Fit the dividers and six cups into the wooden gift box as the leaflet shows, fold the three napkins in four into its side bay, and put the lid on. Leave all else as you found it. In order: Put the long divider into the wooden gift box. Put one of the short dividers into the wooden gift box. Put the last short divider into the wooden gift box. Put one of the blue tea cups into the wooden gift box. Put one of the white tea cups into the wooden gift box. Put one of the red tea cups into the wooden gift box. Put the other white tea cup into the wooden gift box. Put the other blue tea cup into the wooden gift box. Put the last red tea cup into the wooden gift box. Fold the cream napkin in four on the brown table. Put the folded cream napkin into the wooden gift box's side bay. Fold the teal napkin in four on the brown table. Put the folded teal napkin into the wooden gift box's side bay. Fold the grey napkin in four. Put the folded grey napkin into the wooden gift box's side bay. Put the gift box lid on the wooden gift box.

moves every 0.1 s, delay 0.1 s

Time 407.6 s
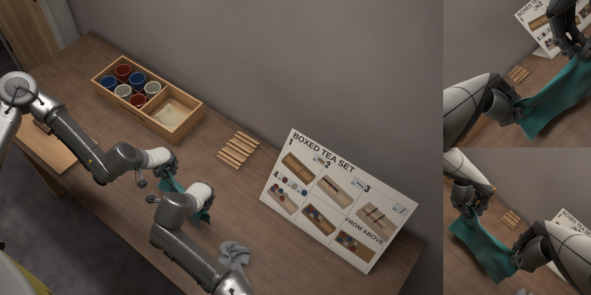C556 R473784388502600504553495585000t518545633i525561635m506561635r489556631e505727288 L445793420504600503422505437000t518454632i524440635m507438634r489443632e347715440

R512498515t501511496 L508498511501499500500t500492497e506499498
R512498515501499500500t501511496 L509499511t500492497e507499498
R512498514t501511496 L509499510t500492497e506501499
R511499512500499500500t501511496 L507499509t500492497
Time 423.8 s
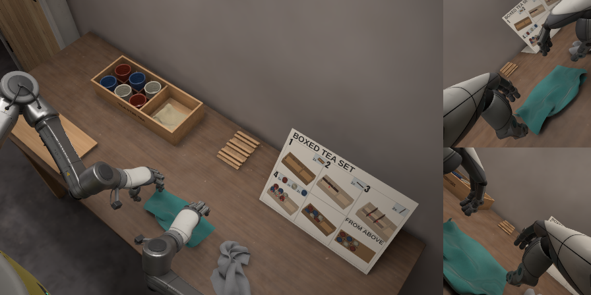C556 R467799379522592534545460580059t512513634i525588635m506589635r489589631e504748278 L429800405504600503417505445059t512487634i525412635m507412636r489411632e342719444

Re503483508
hold
hold
hold
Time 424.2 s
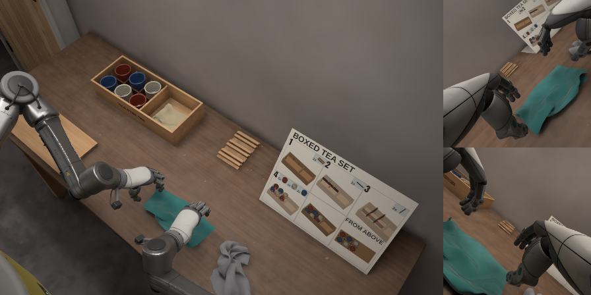C556 R467799379522592533545461580059t512513634i525588635m506589635r489589631e505744280 L429800405504600503417505445059t512487634i525412635m507412636r489411632e342719444

L500501502500498500500t500498500i500501500m500501500r500501500
L500503505500495500500t501495500i500504500m500505500r500504500
L499505509500492500500t501492500i500507500m500508500r500508500
L500506511500489500500t501495500i500505500m500506500r500506500
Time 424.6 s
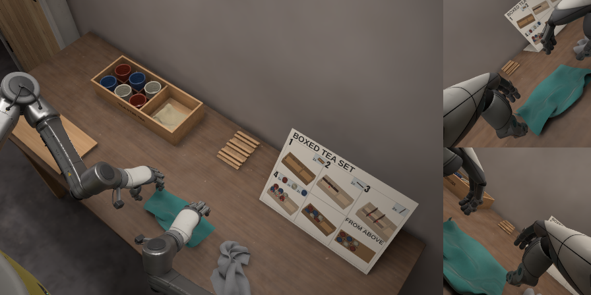C556 R467799379522592533545461580059t512513634i525588635m506589635r489589631e505744280 L429801407504600503421505439050t513483634i525416635m507416636r489415632e343720444

L500506512500487500500t501496500i500505500m500506500r500505500e508505498
L500507514500486500500t501497500i500505500r500505500e508503499
L500508515500486500500t501497500e507505499
L500508514500486500500t499500500i500501500e507509499
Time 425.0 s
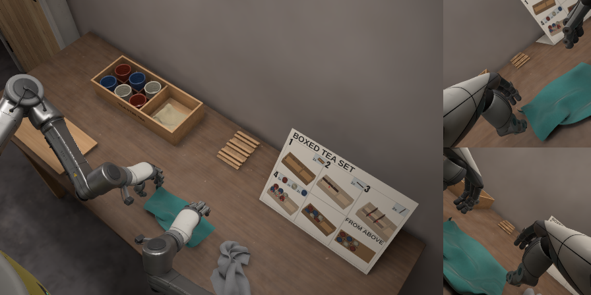C556 R467799379522592533545461580059t512513634i525588635m506589635r489589631e505744280 L429805413503600503435505424039t514478634i524422635m507422636r489422632e345722443

L500508514500486501500t500495499i500503499m500502499e508508498
L500508514500486501500t500499500i500501500m500501500
L500510512500488500500t500498500m500501500
L500514510500491500500t500494500i500503500m500502500
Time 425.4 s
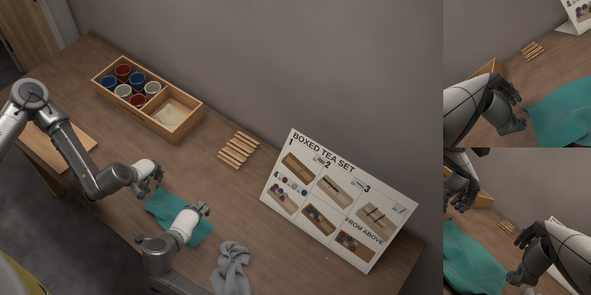C556 R467799379522592533545461580059t512513634i525588635m506589635r489589631e505744280 L430810420502600503453503412036t514476634i525423635m507424635r489423632e348726443

L500518507500495500500t500500501i500499500m500499500
L499520505t500501500
L499517503
L499512501e504507498
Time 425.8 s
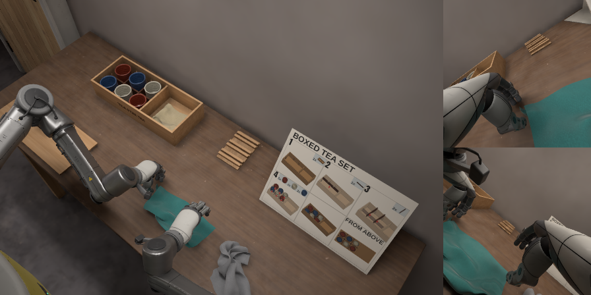C556 R467799379522592533545461580059t512513634i525588635m506589635r489589631e505744280 L430817422501600503456503410036t514475634i525423635m507423635r489423632e349732442

L500505500
hold
hold
hold
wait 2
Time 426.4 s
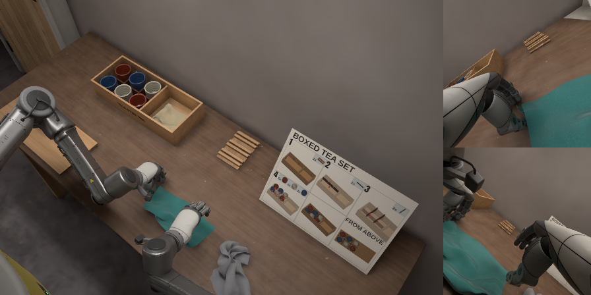C556 R467799379522592533545461580059t512513634i525588635m506589635r489589631e505744280 L430819422502600503456503410037t514475634i525422635m507422635r489423632e349733442

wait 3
L499500500t500498500i500503500m500503500r500502500
L499501500t500497500i500502500m500501500r500504500
Lt500499500i500501500m500501500r500502500
Lt500497500i500503500m500504500r500504500
L499501500t501497500i500505500m500505500r500504500
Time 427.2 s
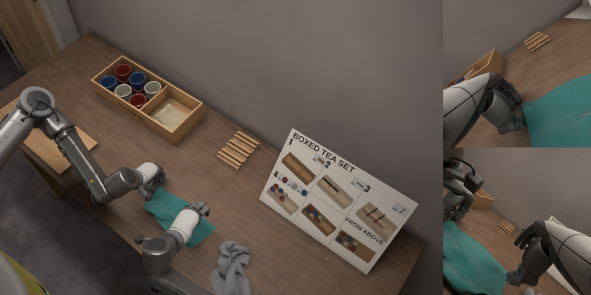C556 R467799379522592533545461580059t512513634i525588635m506589635r489589631e505744280 L430819422501600503456503410032t515473634i525425635m507425635r489426632e349733442

Lt501496500m500505500r500505500
Lt501497500i500505500m500505500
L499499499t500497500r500502500
Lt499500500i500501500m500501500
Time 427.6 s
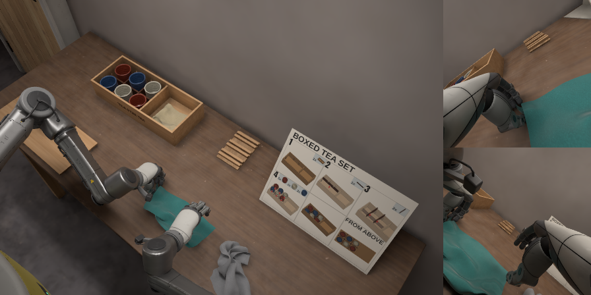C556 R467799379522592533545461580059t512513634i525588635m506589635r489589631e505744280 L430820422501600503456503410020t515469634i525432635m507432635r489431632e349733442

Lt500495499i500503499m500502499r500505500
Lt500499500i500501500m499500500r500501500
Lt500498500i500501500m500501500r500502500
Lt500495498i500503499m500502499r500504500
Lt501488497i499507498m500505499
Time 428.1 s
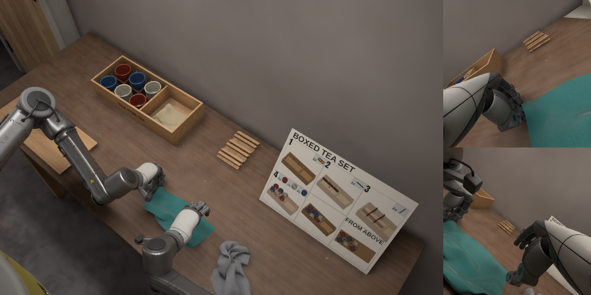C556 R467799379522592533545461580059t512513634i525588635m506589635r489589631e505744280 L430820422502600503456503410017t516467634i525433635m506433635r489434632e349733442

Lt501488497i499507498m500504499
Lt500493498
Lt499496499i500503500m500502500r500502500
Lt499497500i500502500m500502500
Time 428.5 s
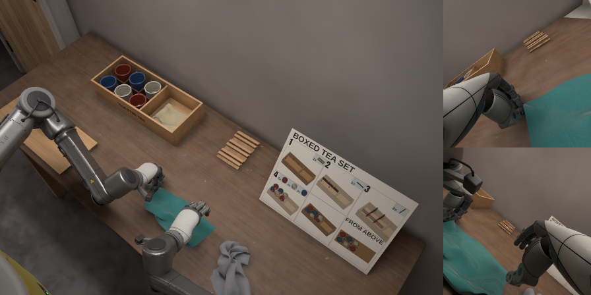C556 R467799379522592533545461580059t512513634i525588635m506589635r489589631e505744280 L430820422502600503456503410000t518455631i524440634m506438634r489439632e349733442

Lt499497500m500503500r500502500
Lt499496499i500503499m500503499r500503500
Lt500495498i500505499m500504499
Lt500495498r500502500
Lt500495498
Lt500494498r500501500
Lt500494498i499505498m500503499
Lt500494498r500501500
Lt500493498
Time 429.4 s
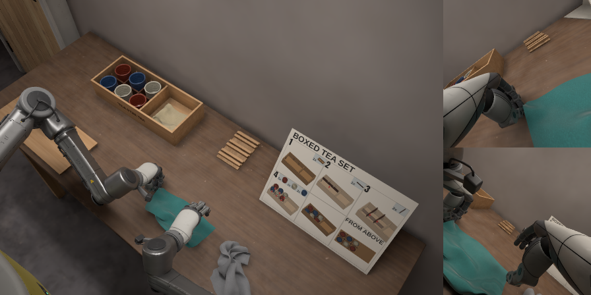C556 R467799379522592533545461580059t512513634i525588635m506589635r489589631e505744280 L430820422502600503456503410000t518455632i524440635m506440635r489444632e349733442

Lt500493498
Lt500493498
Lt500493498i499506498m499504499r500501500
Lt500493498
Lt500493498
Lt500493497i499507498m500504498
Lt500493497r500501500
Lt500492497
Lt500492498
R500497499501500501500 L499496500t500492498
R501495498501501502500 L499490500501501500500t500492497m500504498
R503493496502501504500 L499484499t500492497i499507497
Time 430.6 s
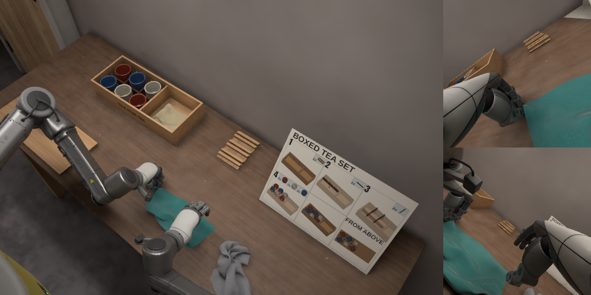C556 R467799379521592533546461580059t512513634i525588635m506589635r489589631e505743279 L430818422502600503455503411000t518455633i524440635m506440635r489445632e349732442

R505491495503501506500 L499479499501501499500t500492497
R506490494504501507500 L500475499502502499500t500492497
R507490494504501507500 L500473498502502499500t500492497e499481501
R507489495504502507500 L502473499502502499500t500492497e500481501
